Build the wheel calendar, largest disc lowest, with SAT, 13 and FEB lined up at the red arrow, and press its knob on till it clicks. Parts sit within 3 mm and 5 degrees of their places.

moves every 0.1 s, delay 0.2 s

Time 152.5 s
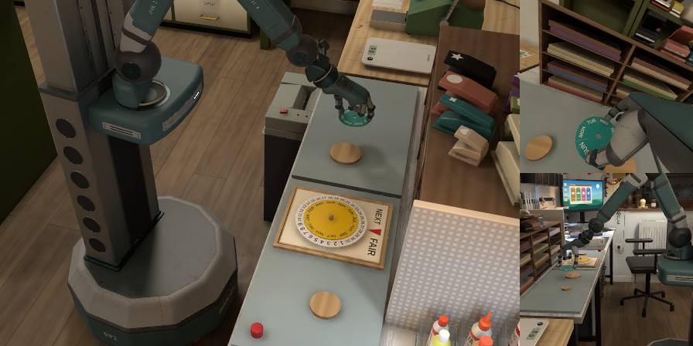C542 R561728557520594526585496447041t515508625i516583626m506544563e461619566

R485500447500512500500
R485500448500512500500
R485500448500512500500
R485500447500512499500
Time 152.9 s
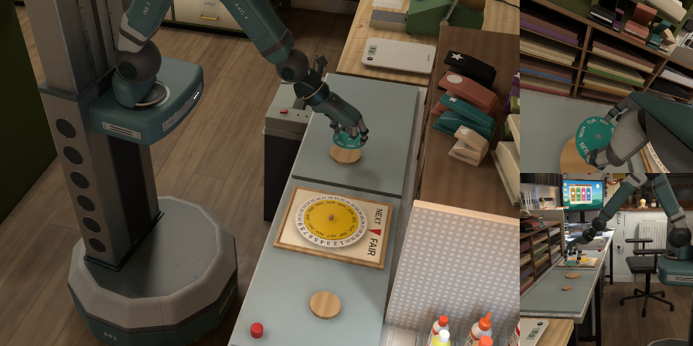C542 R555728535526594522574496433041t515508625i516583626m506544563e459619561

R485500447500512499500
R485500448500511499500
R484500448500511500500
R484500448500511500500
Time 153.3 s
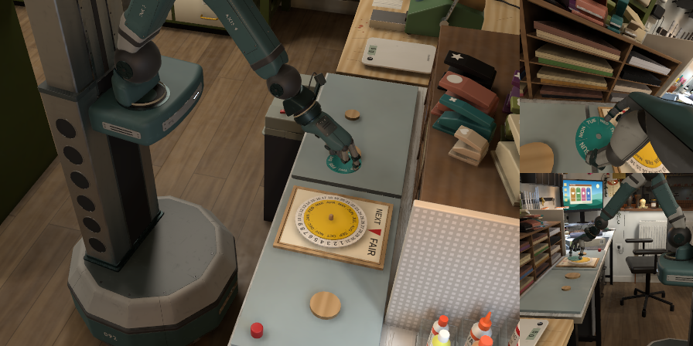C542 R549728513531593518560496420041t515508625i516583626m506544563e458620555

R485503451500510500500
R487507456500509500500
R491511468501506501500
R494512480501504502500
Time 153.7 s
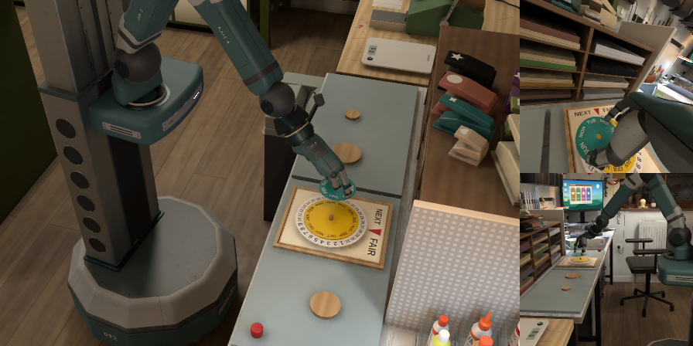C542 R543728491533593514547496412041t515508625i516583626m506544563e458622547

R496509490501502502500
R497506495
hold
hold
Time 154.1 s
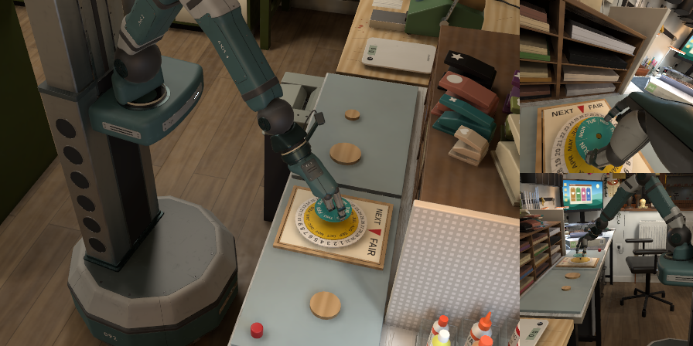C542 R541733482532594514541499409041t515508625i516583626m506544563e460625542

hold
R500502499499498501500
R501505499498496503500
R501507499
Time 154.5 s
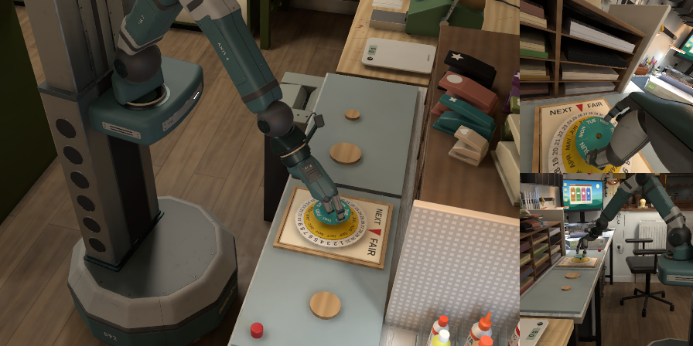C542 R540734481532594513541499409041t515508625i516583626m506544563e460625541

R500507500500499501500
R500507500
R500507500
hold
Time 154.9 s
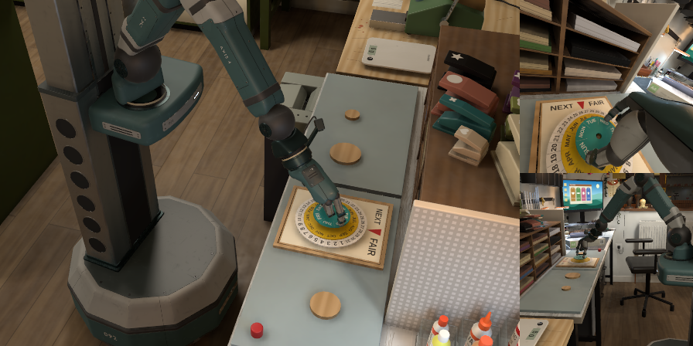C542 R540736481529595513544499410041t515508625i516583626m506544563e462627540

hold
hold
Rt500508500i500493500m500501500
Rt500503500i500499500m500500504
